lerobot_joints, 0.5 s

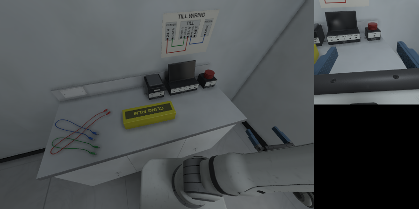R joints 98 27 139 79 89 10, 240 -324 1070, 100 5 -7, 5 -100 8, 110. Torso joints 522. Base. Head -1 50. Camera 8 157 1548, 64 -2 -77, -2 -100 1
{"j1.pos": 98.0, "j2.pos": 26.6, "j3.pos": 138.7, "j4.pos": 78.6, "j5.pos": 89.0, "j6.pos": 10.3, "grip.pos": 100, "t1.pos": 521.7, "forward.pos": 0.0, "left.pos": 0.0, "turn_left.pos": 0.0, "pan.pos": -1.4, "tilt.pos": 50.1}

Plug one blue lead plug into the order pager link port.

{"j1.pos": 97.7, "j2.pos": 26.3, "j3.pos": 139.1, "j4.pos": 78.9, "j5.pos": 88.6, "j6.pos": 10.0, "grip.pos": 100, "t1.pos": 521.7, "forward.pos": 25.9, "left.pos": 3.5, "turn_left.pos": 10.4, "pan.pos": -1.4, "tilt.pos": 50.1}
